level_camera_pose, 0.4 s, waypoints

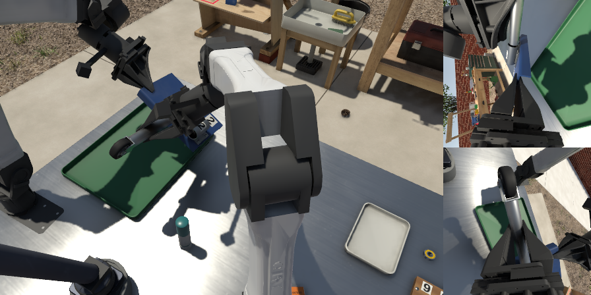R -144 467 458, -80 60 0, -51 -68 53, 22. L -158 471 603, 80 50 -32, -50 86 8, 3. Camera 653, 1 74 67, 100 -1 0
R464617364420560500449432553022 L460618401580550468450586508003

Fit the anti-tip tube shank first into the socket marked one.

R465618365420560500449432553012 L460618401580550467450586508000
